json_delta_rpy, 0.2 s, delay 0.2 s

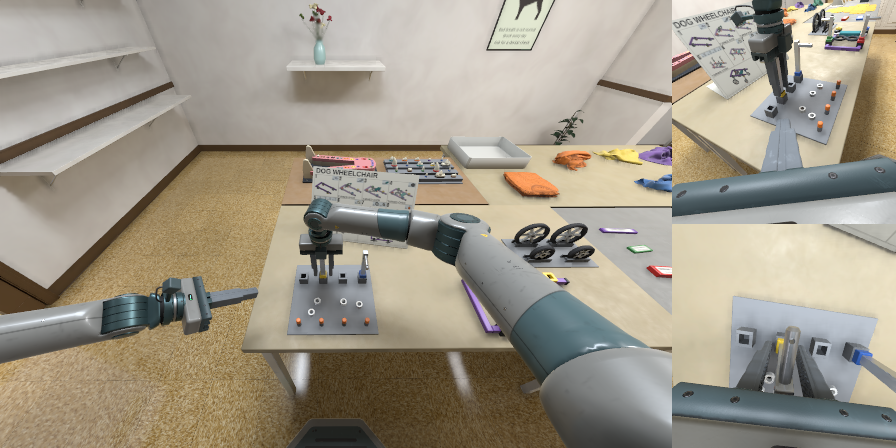R 595 45 59, 0 0 -100, 1 -100 0, 40. L 465 235 141, 48 -72 -50, -83 -55 0, 0. Base. Head 0 43. Camera 138 3 709, 73 0 -68, 0 -100 0

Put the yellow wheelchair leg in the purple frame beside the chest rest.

{"right": {"position": {"x": 0.1, "y": 1.0, "z": 0.1}, "rotation": {"roll": 0.5, "pitch": 0.1, "yaw": 0.0}, "grip": 0.00}}
